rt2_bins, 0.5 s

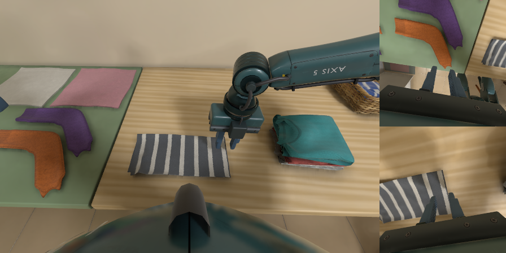R 390 -96 47, 0 7 -100, -1 -100 -7, 28. L 360 371 213, -1 1 -100, -9 -100 -1, 28. Base. Head 0 48. Camera 108 0 430, 67 0 -74, 0 -100 0

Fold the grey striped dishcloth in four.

0 127 125 111 128 128 128 190 128 128 128 128 128 128 189 128 128 128 128 128
